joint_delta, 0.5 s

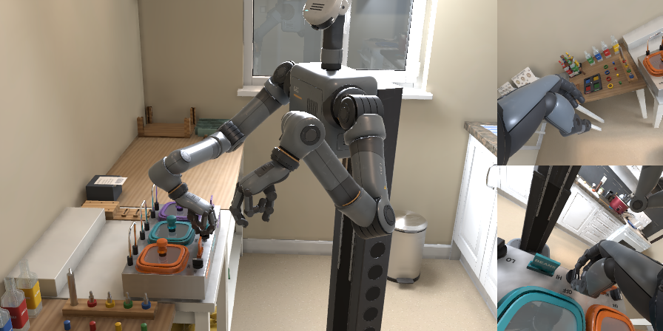R joints 41 18 -43 81 81 -100 -89, 464 1 984, -5 1 -100, -81 58 4, 15, tips 18 31 123, 26 71 125, 6 54 120, -14 43 56. L joints 6 37 29 130 46 -107 7, 455 436 1240, 0 -1 -100, -100 -1 0, 36, tips 17 -20 124, 26 -73 124, 6 -73 124, -13 -40 67. Torso joints 843. Base. Camera 819 1409 1767, -31 -88 -36, -94 34 1

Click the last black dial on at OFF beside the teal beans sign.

R502479484429489528449485t502528489i498479494m500500500r500500500 L504502495492498503500501t500500500i500500500m500499500r500500500 B500500500
